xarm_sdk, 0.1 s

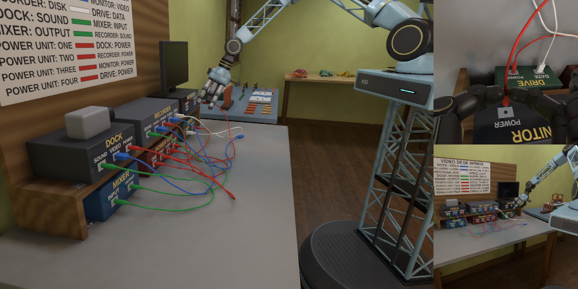R 721 -394 148, 39 5 -92, 28 94 17, 4, tips 0 -14 158, 30 105 172, 0 13 161, -30 93 177. Camera 847 884 421, -12 -93 -35, -99 12 2
arm.set_servo_cartesian([720.8, -393.8, 148.5, 169.4, 20.6, 159.7])
arm.set_gripper_position(22)
arm.move_thumb(0.0, -13.9, 158.4)
arm.move_index(30.3, 105.3, 172.1)
arm.move_middle(0.0, 13.4, 160.6)
arm.move_ring(-30.3, 93.3, 176.7)

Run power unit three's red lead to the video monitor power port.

arm.set_servo_cartesian([731.5, -396.0, 148.3, 169.4, 20.2, 159.9])
arm.set_gripper_position(0)
arm.move_thumb(0.0, -4.9, 152.6)
arm.move_index(30.3, 106.9, 171.2)
arm.move_middle(0.0, -1.7, 152.3)
arm.move_ring(-30.3, 93.7, 176.4)
